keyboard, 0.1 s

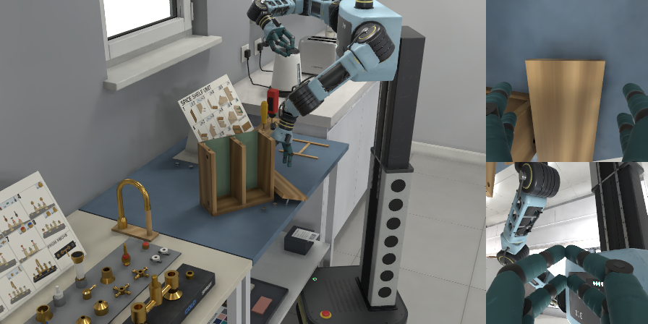R 172 566 2175, 53 55 -65, 79 -3 61, 0, tips 19 -9 130, 19 5 130, -19 7 130, -19 -7 130. L 118 965 2038, -31 94 -15, 84 34 41, 112, tips 19 66 131, 19 -66 131, -19 -66 131, -19 66 131. Base. Camera 1869, 0 43 90, 100 0 0

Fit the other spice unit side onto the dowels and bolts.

R> middle 0 0 1 L> a1 f2 x1
